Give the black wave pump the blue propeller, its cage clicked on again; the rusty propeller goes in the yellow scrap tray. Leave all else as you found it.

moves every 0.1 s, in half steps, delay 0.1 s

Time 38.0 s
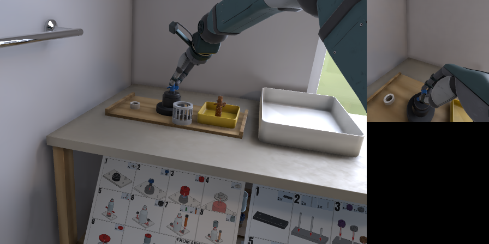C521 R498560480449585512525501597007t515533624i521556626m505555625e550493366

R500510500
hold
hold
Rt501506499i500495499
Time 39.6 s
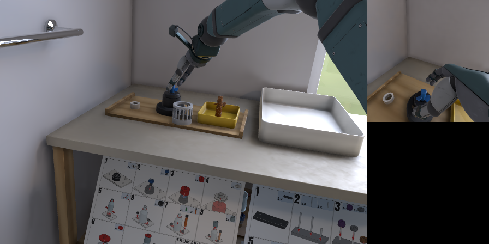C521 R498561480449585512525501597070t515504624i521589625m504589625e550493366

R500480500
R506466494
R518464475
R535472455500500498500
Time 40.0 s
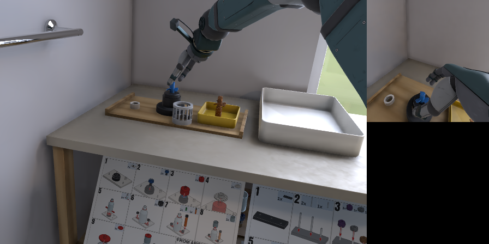C521 R499555478450586512525501597070t515504624i521589625m504589625e551489363

R548490440500502498500
R553506432500502498500
R551510432500502498500
R546508441500502498500
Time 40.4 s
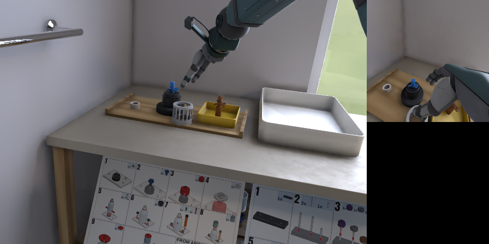C521 R510555464451586514527500596070t515504624i521589625m504589625e557478351

R535506455498502498500
R522506472
R509504487
hold
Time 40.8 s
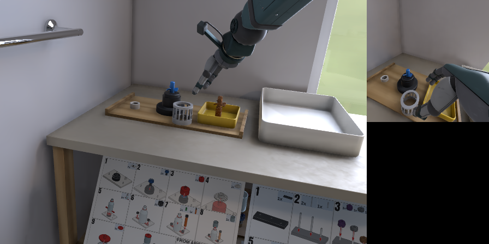C521 R516556457452587514528500596070t515504624i521589625m504589625e560474345

R500498500500500500500
hold
R496504502t500501500i500499500m500499500
R486518505500498500500
R474532508500496500500
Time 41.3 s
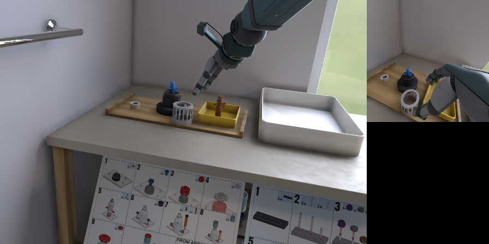C521 R515558457452587514527500596069t515504624i521588625m504589625e559475347

R463546509500494500500
R461554509500494500500
R472550508500496500500
R482542503
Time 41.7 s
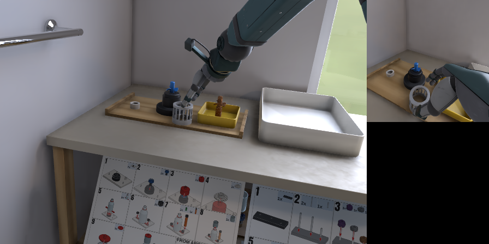C521 R507568459451587511523500597069t515505624i521588625m504589625e555480353

R490536501500498500500
R494530500
R496514502
R500504500
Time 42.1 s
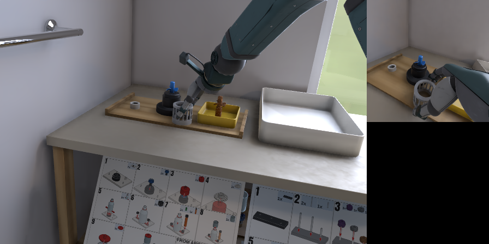C521 R506574460451587511522500597069t515505624i521588625m504589625e554482356

hold
hold
Rt500509500i500491500m500492500
Rt500512500i500488500m500488500
Rt500512500i500488500m500488500
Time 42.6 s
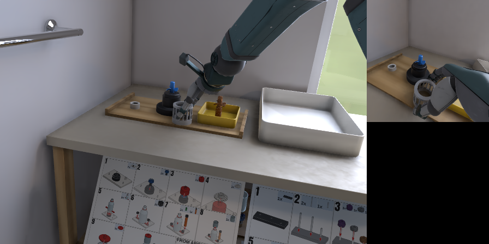C521 R506574460451587511523500597056t515511624i521581625m504582625e554482356

Rt500511500i500488500m500488500
Rt501503500i500498500m500500499
Rt501510499i500496499m500500499
Rt501517498i499494499m500499499
